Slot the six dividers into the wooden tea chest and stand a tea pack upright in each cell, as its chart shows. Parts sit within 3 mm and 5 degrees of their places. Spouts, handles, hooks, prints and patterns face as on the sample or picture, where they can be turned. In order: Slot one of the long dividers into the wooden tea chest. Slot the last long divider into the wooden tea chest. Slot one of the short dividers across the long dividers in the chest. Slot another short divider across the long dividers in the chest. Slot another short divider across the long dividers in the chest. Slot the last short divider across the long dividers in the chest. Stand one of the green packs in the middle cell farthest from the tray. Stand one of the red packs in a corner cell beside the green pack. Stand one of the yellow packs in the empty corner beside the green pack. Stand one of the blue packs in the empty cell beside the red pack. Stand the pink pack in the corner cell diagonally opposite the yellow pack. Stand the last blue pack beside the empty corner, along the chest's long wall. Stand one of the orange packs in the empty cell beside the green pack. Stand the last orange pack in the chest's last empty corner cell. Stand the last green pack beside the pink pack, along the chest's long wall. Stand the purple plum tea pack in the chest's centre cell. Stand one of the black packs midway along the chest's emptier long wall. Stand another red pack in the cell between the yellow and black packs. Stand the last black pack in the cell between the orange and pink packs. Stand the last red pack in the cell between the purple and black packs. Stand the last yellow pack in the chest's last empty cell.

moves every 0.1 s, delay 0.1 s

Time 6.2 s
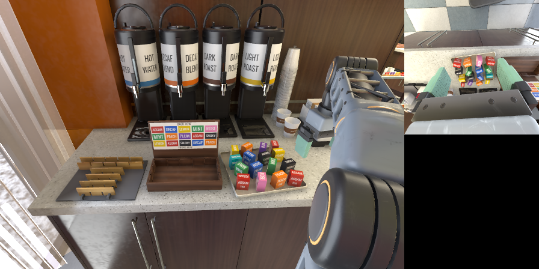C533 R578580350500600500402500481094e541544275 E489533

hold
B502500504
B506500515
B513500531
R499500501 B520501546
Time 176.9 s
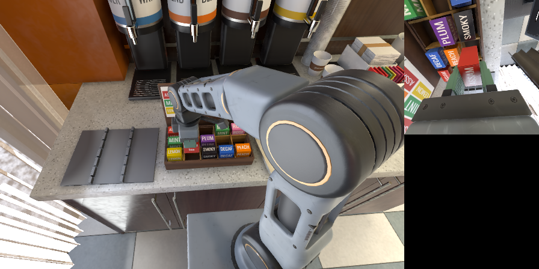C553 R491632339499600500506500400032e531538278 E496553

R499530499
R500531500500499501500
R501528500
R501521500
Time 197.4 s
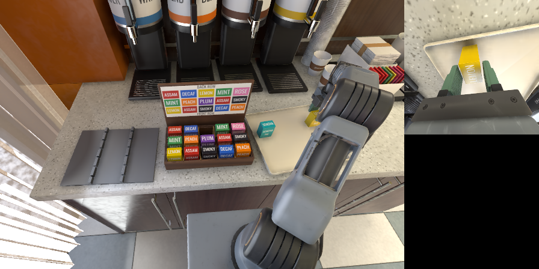C553 R619650384500600501521501402039e576570317 E496553

hold
hold
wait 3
R500495500
R500486500
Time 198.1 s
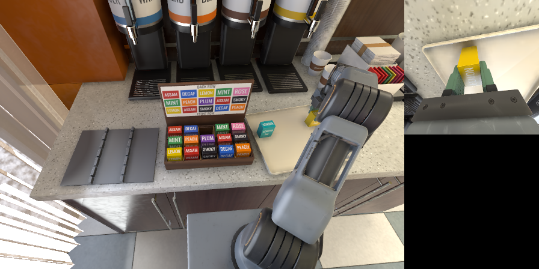C553 R619650384501600500521500402032e576570317 E496553

R500470500
R499459499
R497457498
R492461497
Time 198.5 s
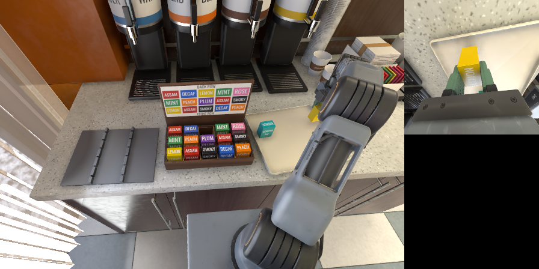C553 R619635384501600501521500402032e574565314 E496553

R478470491
R463479484
R449488479
R442495477
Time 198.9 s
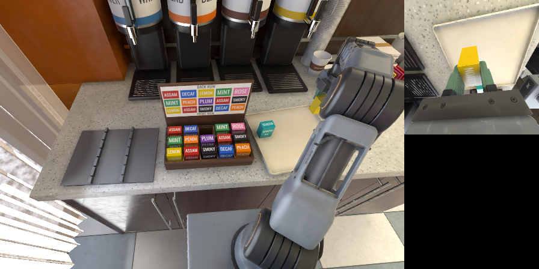C553 R605625378501600501521500402032e565554306 E496553

R439499477500501501500
R438500478500502501500
R438500480500503501500
R436501481499504500500
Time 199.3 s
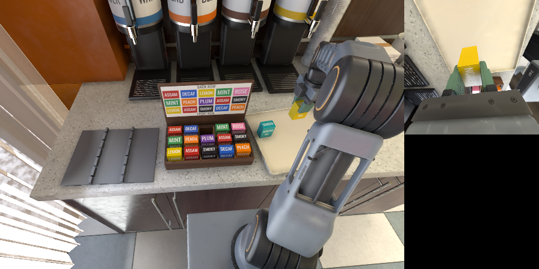C553 R580625369500600501519501402032e552544295 E496553

R437501483499505500500
R437500484500505501500
R437500487500504501500
R435500488500504501500
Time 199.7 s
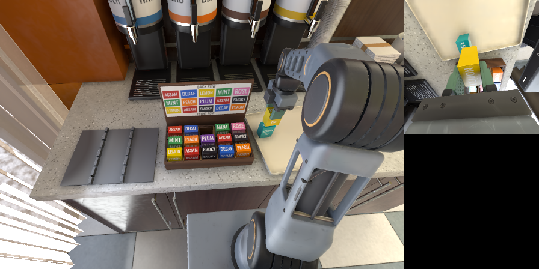C553 R554625363501600501512501401032e544539286 E496553

R434501492500504500500
R434500494500504500500
R435500499500503501500
R436501503
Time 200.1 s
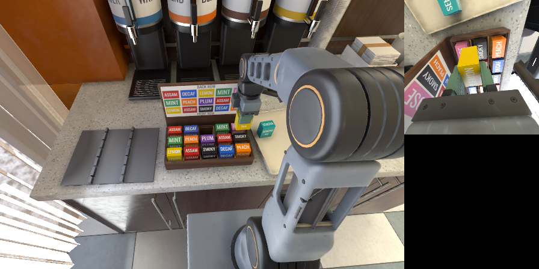C553 R530625360501600501508501400032e538539284 E496553

R442503509
R450507512
R467510511
R483512508
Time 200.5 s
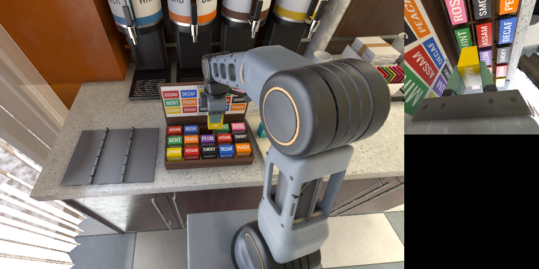C553 R508627363501600501507501400032e531541290 E496553

R494508504
hold
hold
R500500501
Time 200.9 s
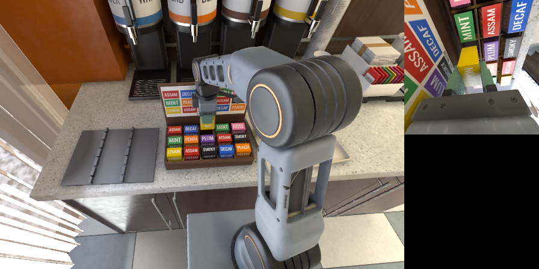C553 R505630364500600501507501400032e530542292 E496553

R500501501
R500508500
R500516499
R500524499500501501500
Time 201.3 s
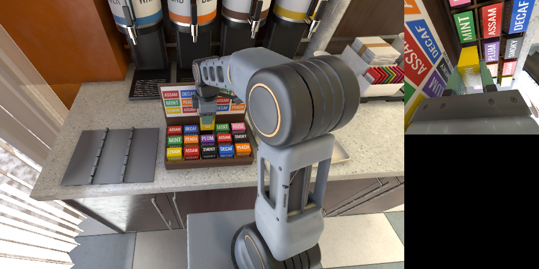C553 R505634364500600501507501400032e530543293 E496553

R500529499
R500530499
R500529500
R500522500
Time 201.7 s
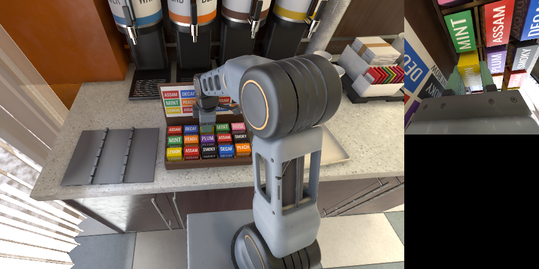C553 R505645364499600501506501400032e528546299 E496553

R500514500500500500506
R500507500
hold
hold
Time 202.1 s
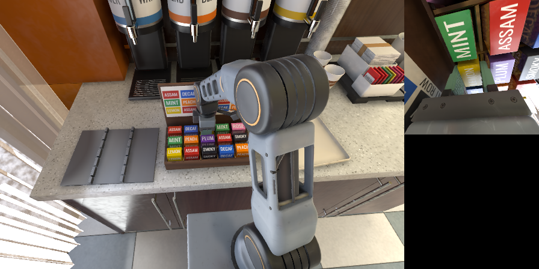C553 R505649364499600501506501400038e528547301 E496553

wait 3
R500493500
R500482500500500500522
R500465500
R500451500
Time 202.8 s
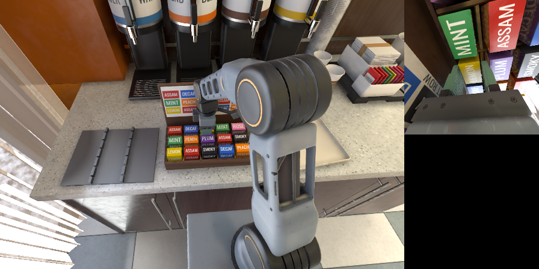C553 R505642364499600501506501400038e529545297 E496553

R500440500
R500435499
R500433499
R500433497500500500534
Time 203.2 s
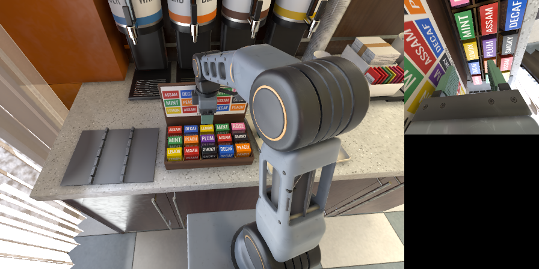C553 R505616364499600501506501400060e532540287 E496553

R500444493
R500458489499502500500
R499477484499514500500
R499492480499528500500
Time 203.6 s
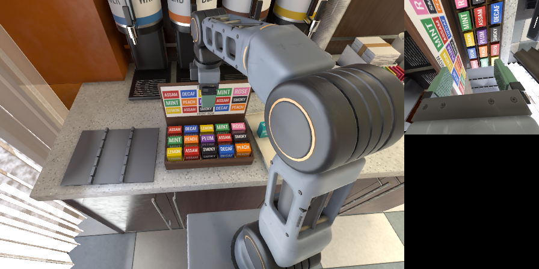C553 R505597360499600501498501400094e534538280 E496553

R499499479499539500500
R500500483500546499500
R500500485500549499500
R500500485500550500500
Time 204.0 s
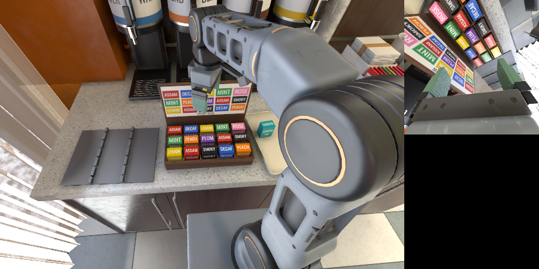C553 R505597353500600501448501415094e536537273 E496553

R500500485499550500500
R500500485499548500500
R499501485500539500500
R499501486500527500500
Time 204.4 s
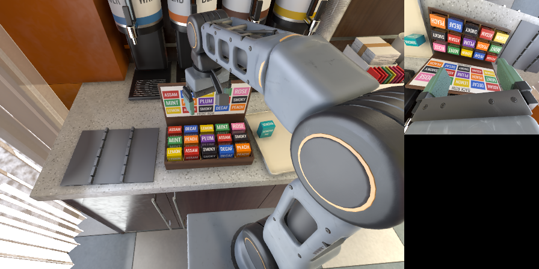C553 R505597346500600500405500468094e538536268 E496553

R500500491500514500500
hold
hold
R500500501500500500500
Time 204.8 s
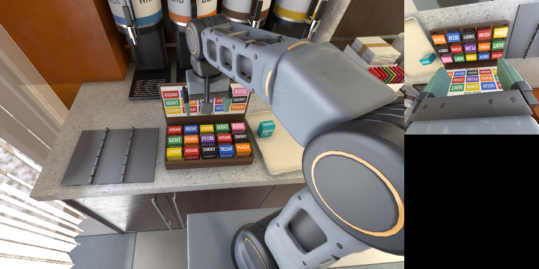C553 R504597343500600500401500485094e539536266 E496553

hold
hold
hold
hold
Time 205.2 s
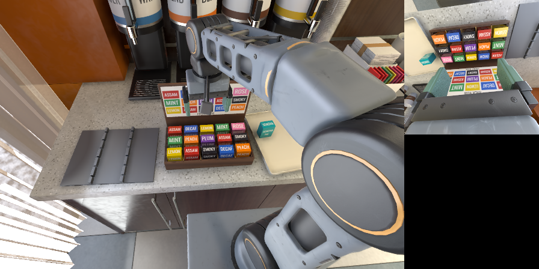C553 R504597343500600500401500485094e539536267 E496553

hold
hold
hold
hold
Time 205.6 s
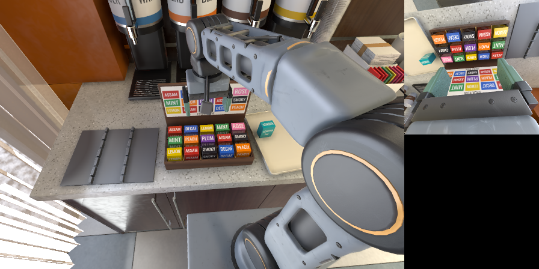C553 R504597343500600500401500485094e539536267 E496553

hold
hold
hold
hold
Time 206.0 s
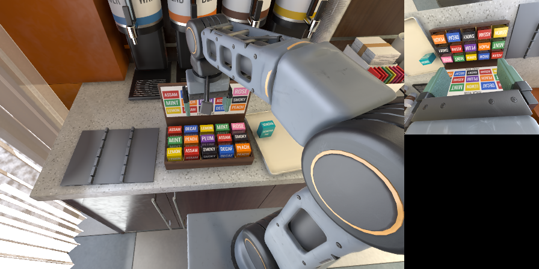C553 R504597343500600500401500485094e539536267 E496553

done
